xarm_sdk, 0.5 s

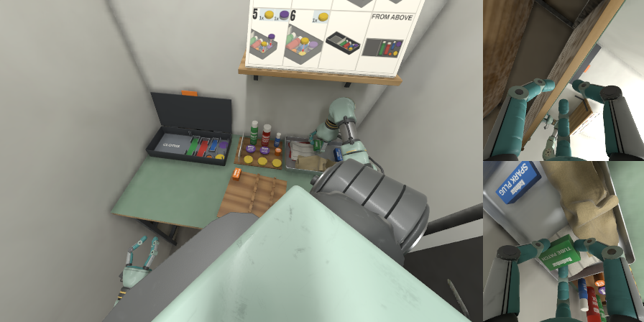R 246 -713 896, 8 -9 -99, 41 91 -5, 43, tips 0 -32 146, 25 13 145, -25 14 146. L 439 111 777, 66 -75 0, 66 58 49, 33, tips 0 25 147, 21 -12 147, -22 -12 147. Base. Head -42 52. Camera 79 -53 1504, 46 -41 -79, -67 -74 0
right.set_servo_cartesian([246.0, -713.2, 895.6, -177.1, 6.2, 156.3])
right.set_gripper_position(259)
right.move_thumb(0.0, -32.4, 146.0)
right.move_index(24.5, 12.6, 145.1)
right.move_middle(-25.5, 14.0, 145.6)
left.set_servo_cartesian([439.1, 110.8, 777.3, 90.1, 60.9, 41.4])
left.set_gripper_position(200)
left.move_thumb(0.0, 24.7, 146.8)
left.move_index(21.3, -12.4, 146.8)
left.move_middle(-21.6, -12.1, 147.1)
base.move(0.0, 0.0, 0.0)
head.move(-42.0, 52.0)

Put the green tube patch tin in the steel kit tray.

right.set_servo_cartesian([243.5, -757.1, 883.0, -177.1, 5.0, 157.3])
right.set_gripper_position(170)
right.move_thumb(-1.0, -21.2, 142.8)
right.move_index(17.6, 8.6, 143.1)
right.move_middle(-14.8, 4.6, 140.7)
left.set_servo_cartesian([439.0, 110.7, 777.5, 89.9, 61.0, 41.2])
left.move_thumb(0.0, 24.8, 146.8)
left.move_index(21.4, -12.3, 146.8)
left.move_middle(-21.8, -12.1, 147.1)
base.move(0.0, -0.2, 0.0)
